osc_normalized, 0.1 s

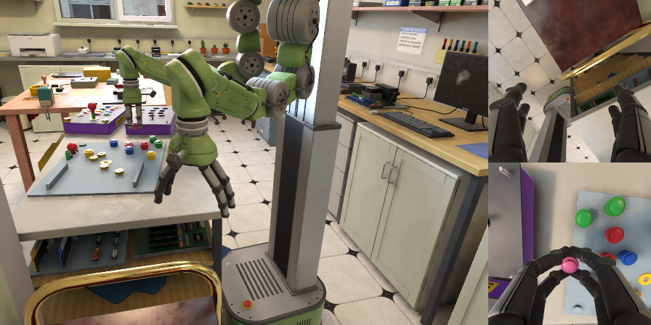R 494 -277 77, 0 1 -100, 10 100 1, 0, tips 19 -6 147, 18 5 147, -18 5 146, -18 -6 146. L 417 463 138, 0 0 -100, 79 -62 0, 126, tips 18 74 147, 18 -74 147, -18 -74 147, -18 74 147. Base. Camera 536 1050 494, -33 -85 -41, -94 34 3

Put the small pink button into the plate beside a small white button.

[-0.024, -0.173, 0.013, 0.001, 0.003, -0.011, 1.00, 0.000, 0.000, 0.000, 0.000, 0.000, 0.000, 0.000, 0.000, 0.000, 0.000, 0.000, 0.000, 0.000, 0.000, 0.000, 0.000, 0.000, 0.000, -1.00, 0.000, 0.000, 0.000, 0.000, 0.000, 0.000, 0.000, 0.000, 0.000, 0.000, 0.000, 0.000, 0.000, 0.000, 0.000]
